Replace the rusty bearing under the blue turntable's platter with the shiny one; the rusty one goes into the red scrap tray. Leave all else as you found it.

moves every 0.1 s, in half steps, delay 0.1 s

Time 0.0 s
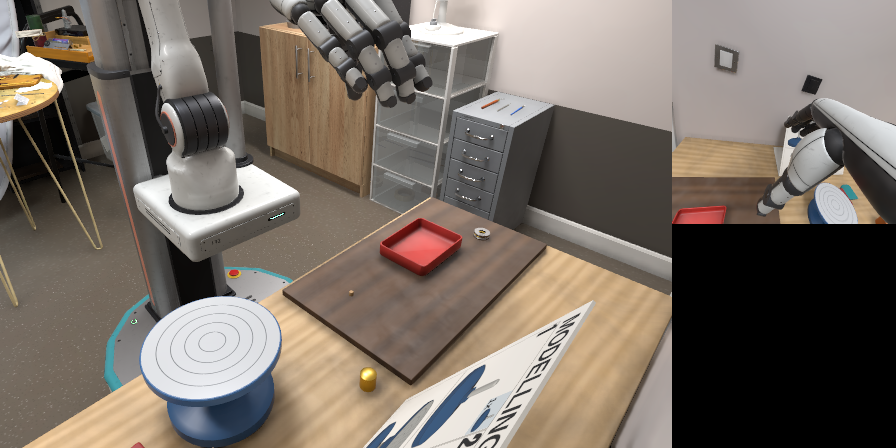C533 R516541396544589485537467413136t521485675i530648677m506649678r482650673l460647646e408506512

hold
Rt500498500i500503499m500501500
Rt500488495i500515492m500508495r500504498l500501499
Rt499477488i500525484m500520487r500509494l499508495
Rt500470480i500529477m500530479r500522485l498519485
Rt501475479i500522477m500526478r500529477l496529474
Rt503485486m500512487r500521482
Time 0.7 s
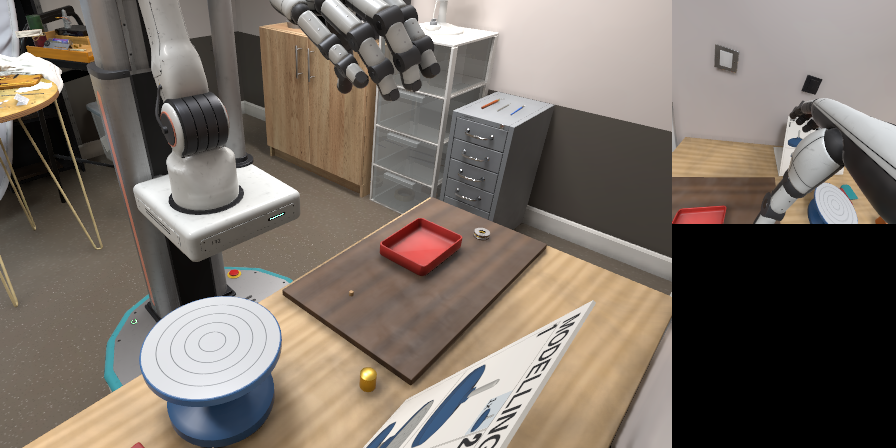C533 R516541396544589485537467413136t521457659i530676658m505675661r482666662l459659638e408506512

Rt498494493i500505493m500506491r500509490l498513486
Rt499499498m500503496r500506493
Ri500499501m500501500r500502498l499504495
R496502494502504501500t501505503i500495505m500496505r500498503l500501499
R488506487504510499500i500495505
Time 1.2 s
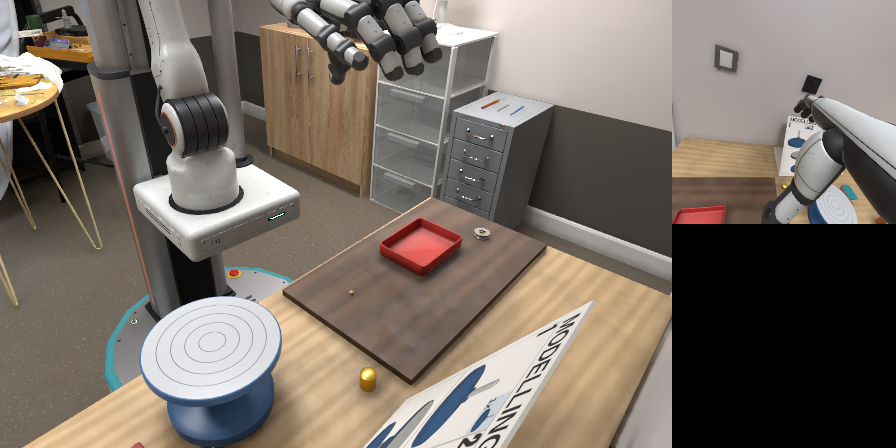C533 R516541396544589485536468413136t521448649i530683649m505684650r482684645l457674623e408506512

R479514475507518498500t500505503i500496504m500496504
R470520466509528499500i500499501m500499501
R464524459509534499500t500506504i500496502m500497501
R462526458509534499500t500502502i500499501m500499501
R462528458509536499500t500499500i500500501
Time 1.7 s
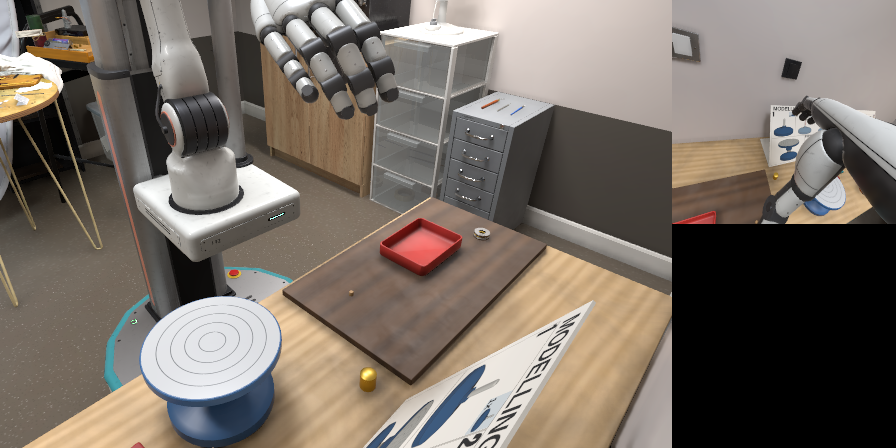C533 R509546388542589483515475404136t522456655i530677654m505678655r482680650l458674622e409506511

R462528458506538500500t500498498
R461528460504536499500t500499499
R463528461504536499500
R462530463507536498500
R464530464507538498500
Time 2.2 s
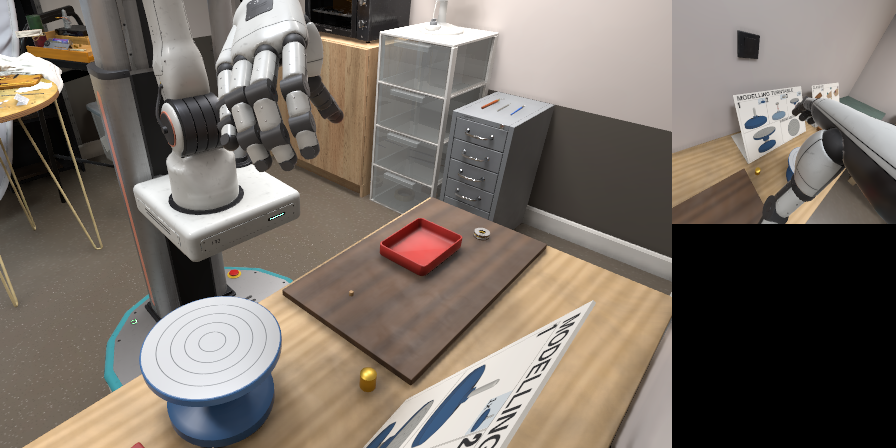C533 R499554377538590476481482403136t521454654i530678654m505679656r482680650l458674622e413504507

R464530464506538500500
R467528462504536499500
R466530464504536499500
R466530466506536500500
R466528466507538498500
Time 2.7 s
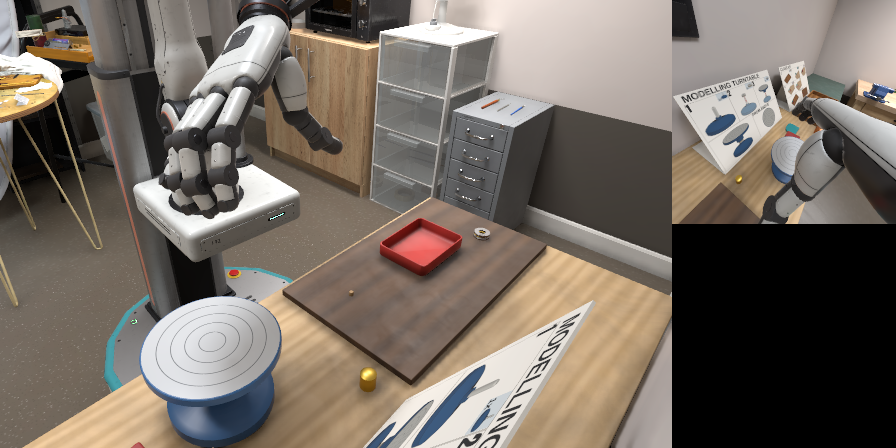C533 R489562366531590470449489414136t521454654i530678654m505678656r482680650l458674622e419501499

R466528466505538498500
R467528467504536499500
R469528467504536499500
R469528469504536499500
R467528469504536499500
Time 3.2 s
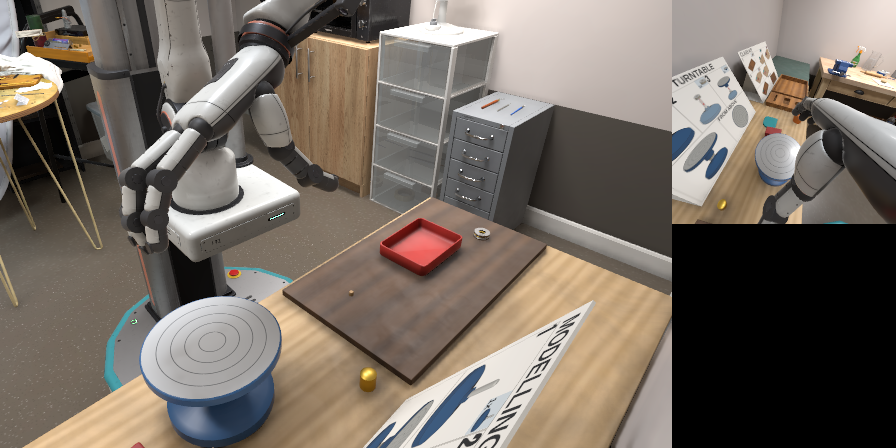C533 R480570357522591466423495437136t521454654i530678654m505678656r482680650l458674622e427500488

R469528469504536499500
R468528471505536498500
R470528472503536499500
R471526474503534499500
R476522478503528499500
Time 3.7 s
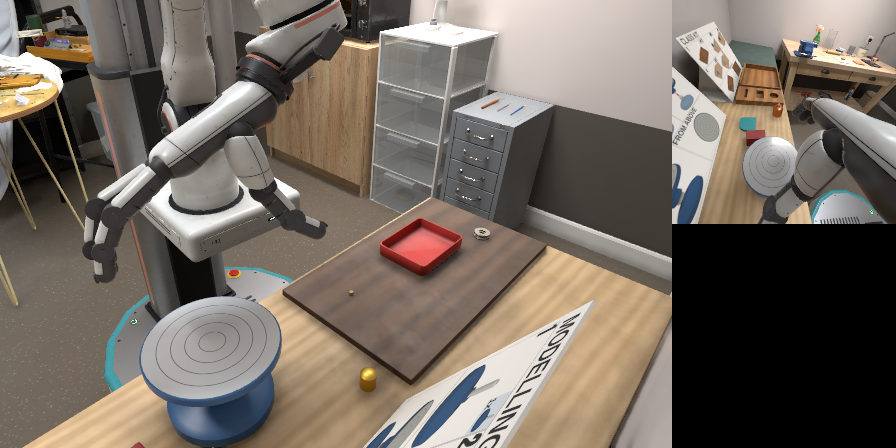C533 R471577349512593464406499466136t521454654i530678654m505678656r482680650l458674622e436501474

R482516485500520500500
R490508492500512500500
hold
R497498501
hold
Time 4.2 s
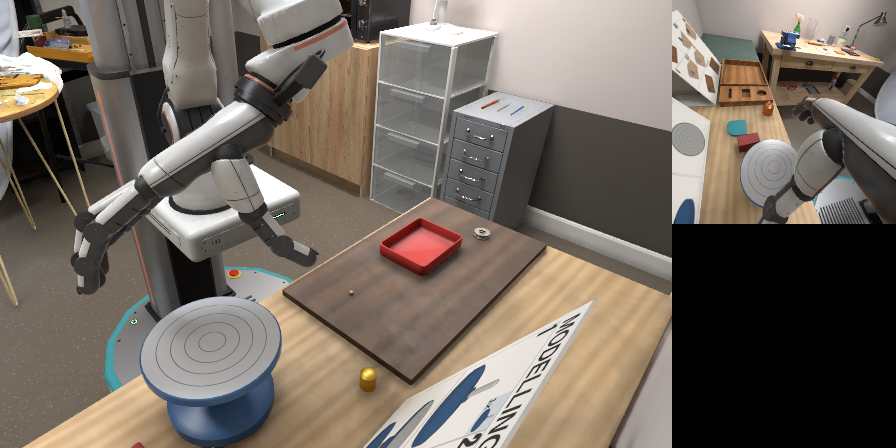C533 R467581346508593464402500480136t521454654i530678654m505678656r482680650l458674622e440503467

hold
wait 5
R497496501
hold
hold
hold
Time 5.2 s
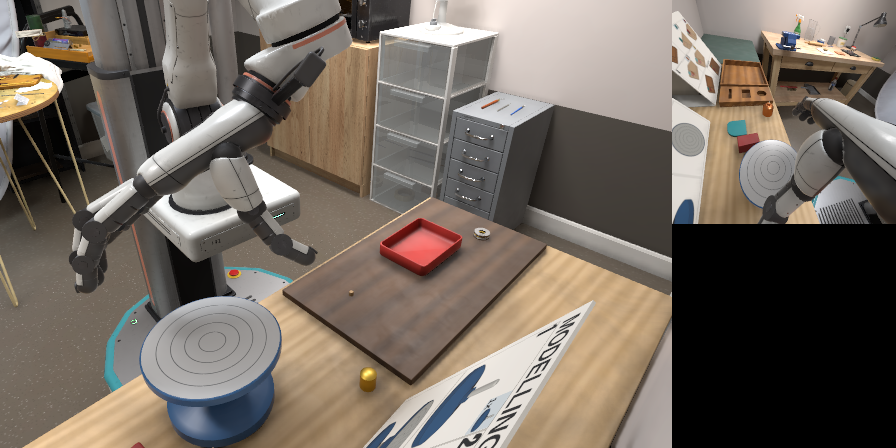C533 R467580346508593464402500479136t521454654i530678654m505678656r482680650l458674622e440503467

R504516495t500503503i500497503m500497503r500496503l501497503
R509534486t500504503i500498502m500499501r500496504
R511556483t500502501i500498502m500498502r500498502
R509568486t500501501i500499501m500499501r500499501
R505570493t500500501
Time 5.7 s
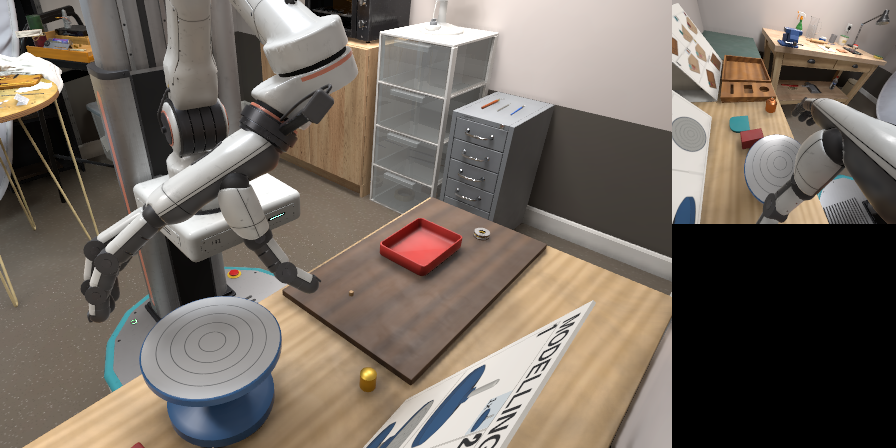C533 R469590343508593464402500479136t521457656i530676657m505677658r482677653l458671626e443504463

R501560498t500500503i500497502m500497502r500497503
R497550501t500503505i500499500m500499500r500496504l501497503
R499534502t500507504i500496502m500498501l501497504
R499518504t500499500i500499502m500499502l500501499
R499504502t500502502i500501500m500501500l500499501
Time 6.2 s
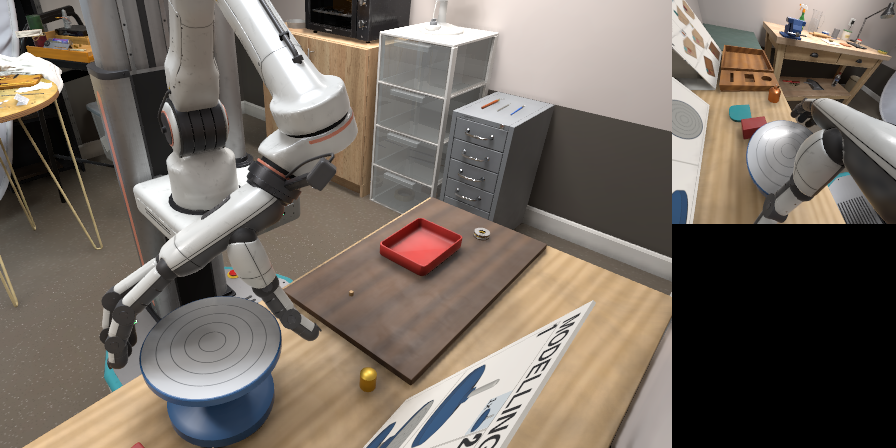C533 R470604342508593464402500479136t521462661i530672659m506674659r482672657l459669628e446507458

Rt500508505i500496502m500497501
Rt500499499i500498502m500498502r500498502l500501500
Rt500503501i500493507m500492508r500492506l501496504
Rt500506503i500491508m500490509r500488509l501491509
Ri500488509m500488509r500488509l501487511
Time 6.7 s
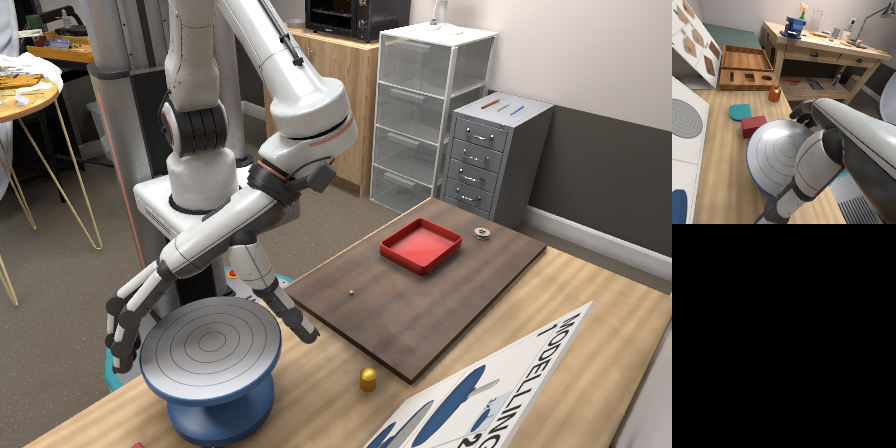C533 R470604342508593464402500479136t521464663i530668664m506669665r482667661l460666631e446507458

Rt500506503i500487508m500487508r500489508l500487510
Rt500503502i500498502m500488508r500488507l500489508
Rt500504503i500502498m500501499r500487504l500490507
Rt500508505r500494502
Rt500509505r500501500l500495503
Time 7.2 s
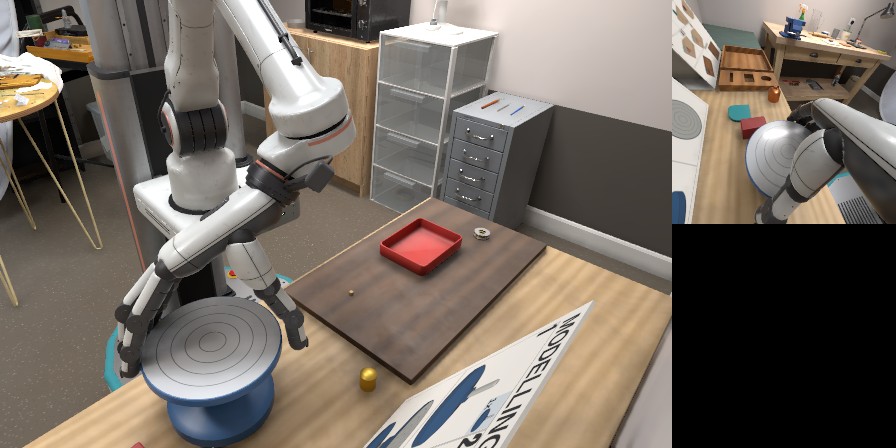C533 R469604342508593464402500479136t521475670i530661669m505658674r482650672l460647646e446507458

Rt500510505
Rt500507503i500499500m500499500r500504498l500504498
Rt500513503i500491504m500494502l500508495
Rt500528504i499484506m500490503r501501499
Rt501538504i499479507m500487503r501495501
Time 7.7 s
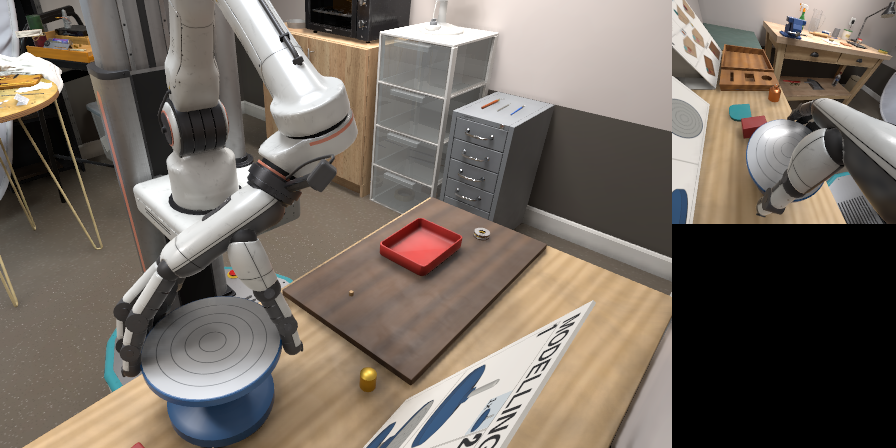C533 R470604342508593464402500479136t521484675i530661669m505660672r482655670l460649645e446507458

Rm500487502
Ri499479506m501486502r500494502
Rt500533503r500496501
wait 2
R499492502
R497484501
R498470499
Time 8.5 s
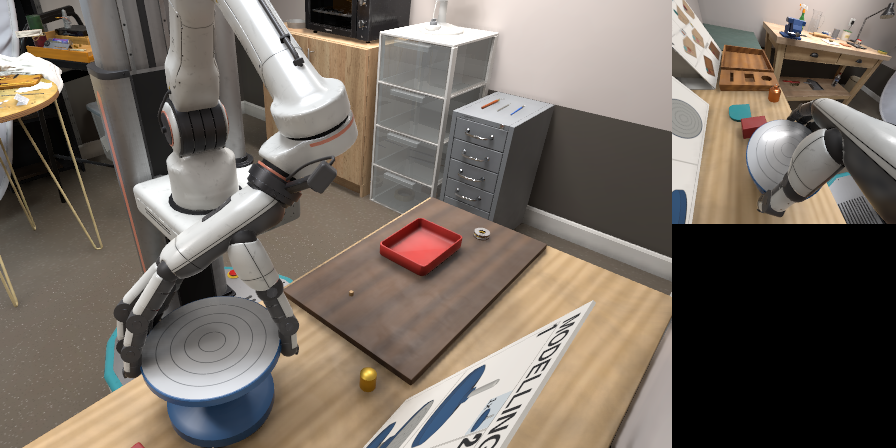C533 R470604342508593464402500479136t522487674i530660669m505658672r482653670l460650644e446507458

R499458502
R499452502
R499450502
R499456502
R499468502
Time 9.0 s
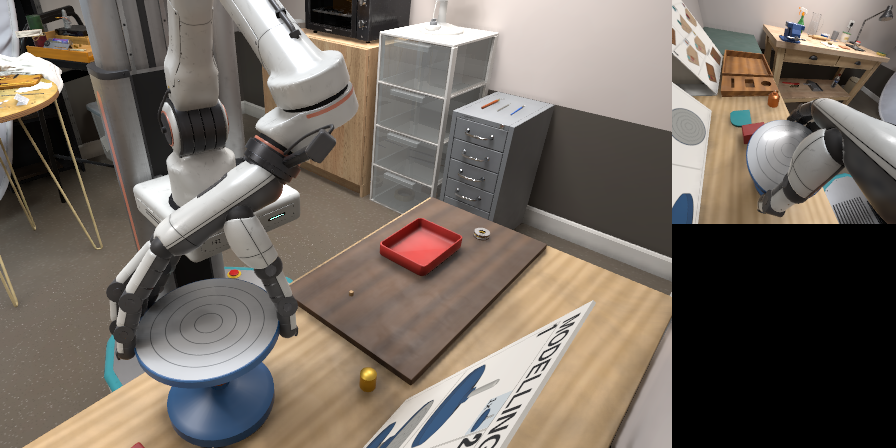C533 R470595342508593464402500479136t521487674i530660669m505658672r482653670l460650644e444505461

R499484502502500501500
hold
hold
R502478507
R512460513t500535504i499481506m501488502
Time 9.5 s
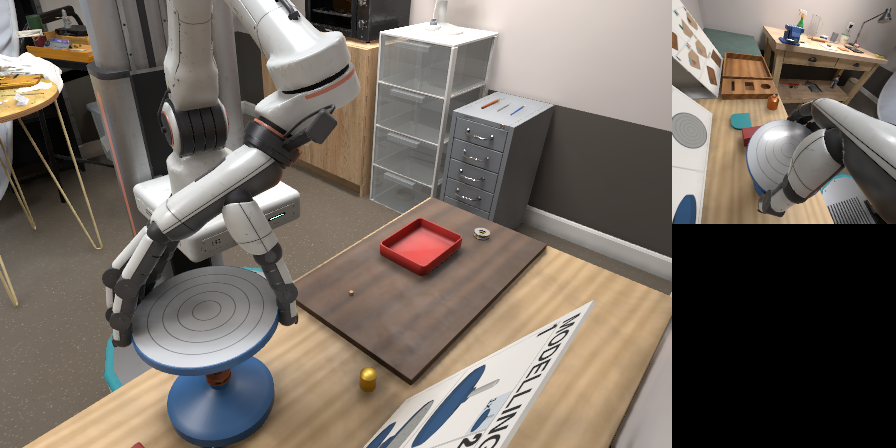C533 R470591342508593464402500479136t521487674i530660669m505658672r482653670l460650644e444505461

R535448528500496500500
R555450541500492500500
R568464553499488502500
R577484558500484500500
R581504559500482500500
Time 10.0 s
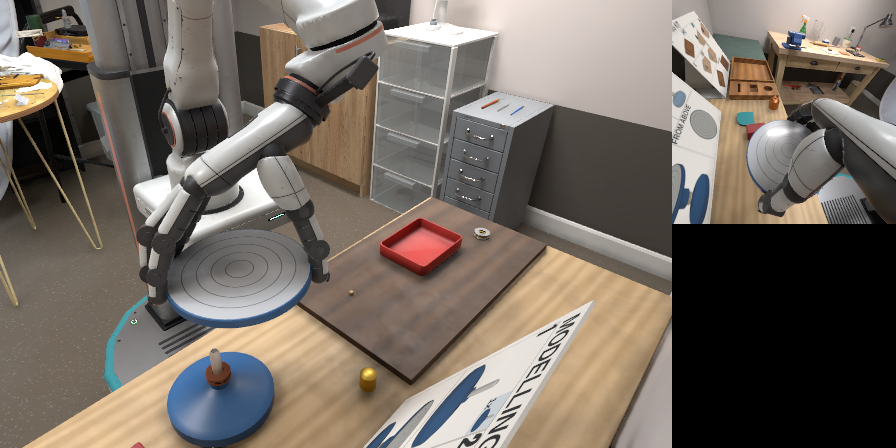C533 R481581350509593464403500474136t521487674i530660669m505658672r482653670l460650644e443504467

R577514558500482500500
R575524557502480501500
R569532555503480499500
R567540554501480498500
R565546554501482498500
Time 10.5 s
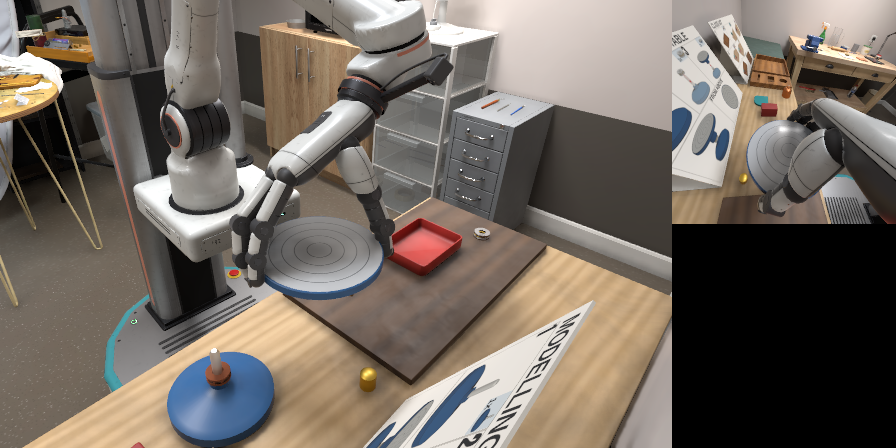C533 R503587366515593466409499458136t521487674i530660670m505658672r482653670l460650644e446503471

R559554549503486499500
R550562544503488499500
R531562531
R515554516
R502540505500498500500
